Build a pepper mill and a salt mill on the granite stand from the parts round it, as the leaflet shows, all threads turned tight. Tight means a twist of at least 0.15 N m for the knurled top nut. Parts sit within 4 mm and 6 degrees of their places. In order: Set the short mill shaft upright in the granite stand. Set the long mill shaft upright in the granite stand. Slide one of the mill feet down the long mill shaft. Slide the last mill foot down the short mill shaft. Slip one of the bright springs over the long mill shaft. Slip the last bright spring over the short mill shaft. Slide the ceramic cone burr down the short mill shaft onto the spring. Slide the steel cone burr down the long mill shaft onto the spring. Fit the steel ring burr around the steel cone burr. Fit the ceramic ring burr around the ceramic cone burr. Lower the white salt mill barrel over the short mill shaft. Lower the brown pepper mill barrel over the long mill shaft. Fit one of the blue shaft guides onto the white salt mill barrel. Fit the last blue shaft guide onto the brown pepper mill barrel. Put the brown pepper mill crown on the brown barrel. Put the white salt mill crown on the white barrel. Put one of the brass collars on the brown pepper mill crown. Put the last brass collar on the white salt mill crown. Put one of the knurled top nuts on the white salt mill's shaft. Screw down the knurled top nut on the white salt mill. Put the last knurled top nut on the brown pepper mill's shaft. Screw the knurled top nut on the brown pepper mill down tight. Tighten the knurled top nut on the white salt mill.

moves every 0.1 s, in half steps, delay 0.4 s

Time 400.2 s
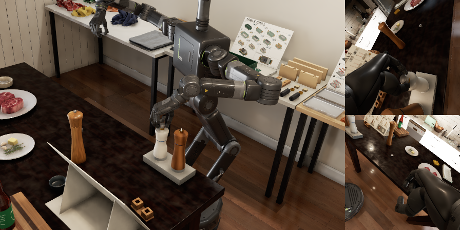C533 R415693747523597489458500409015t517526607i518568607m506544574r490540566l479539560e471676814 L500719573500600500600500497021t515475625i524441626m506437626r490460566l478461559e602673573

L500498500500506500500t502477493i498511496m499511495r500500497l501500498
L500498500500518500500t503475491i497512495m500513494r500500497l500500498
L499498498500530500500r500500497l500500498
L499498498500536500500t502476491r500500497l500500498
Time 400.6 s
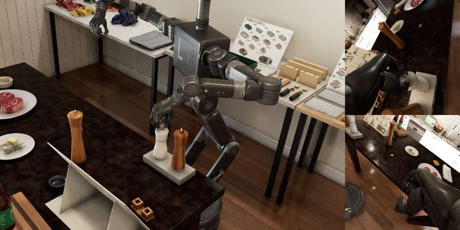C533 R415693747523597489458500409015t517526607i518568607m506544574r490540566l479539560e471676814 L500719573500600500600500497017t515472624i524442625m506438625r490460564l479460558e602673573

L499498498500538500500l500499498
L500498500500538500500t500475491i498513495r500499498l500499498
L500498500500538500500
L500498500500538500500t498473490i498515494m499513494r500499498l500499498
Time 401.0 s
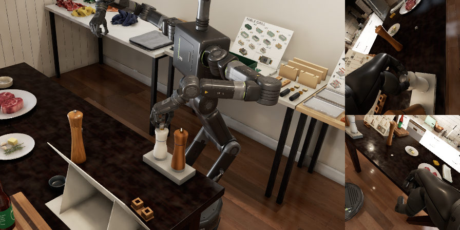C533 R415693747523597489458500409015t517526607i518568607m506544574r490540566l479539560e471676814 L500719573500600500599500483016t516471624i523441625m506439625r490460560l479461555e601674572

L500498500500538500500t498471489i498516494m499514494
L500498500499538498500t498468487i498517493m499515493r499499499
L499498498499534498500t498467485i497518492m500516492r499498499l500499499
L497498499500520500500
